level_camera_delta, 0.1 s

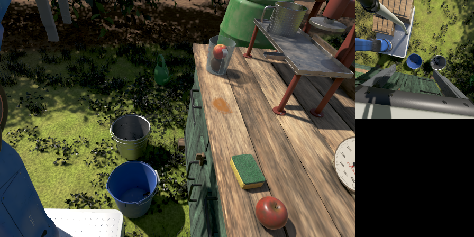R -325 267 667, 1 100 0, -10 0 99, 128. Camera 1392, 6 67 74, 100 -9 0

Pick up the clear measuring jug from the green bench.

R545506510500487497500
